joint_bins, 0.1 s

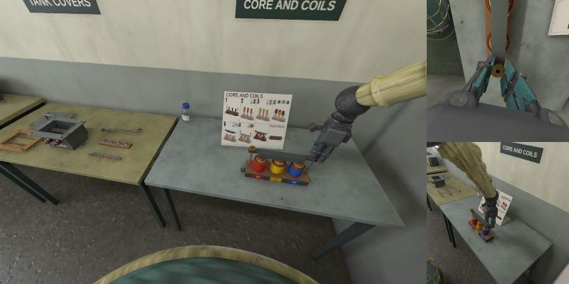R joints 152 27 8 119 -42 -42 134, 635 -304 165, 1 2 -100, 96 -27 1, 24. Torso joints 477. Base. Camera 131 14 643, 72 13 -68, 18 -98 0

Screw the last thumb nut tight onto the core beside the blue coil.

129 120 122 128 140 133 159 40 128 128 128 128
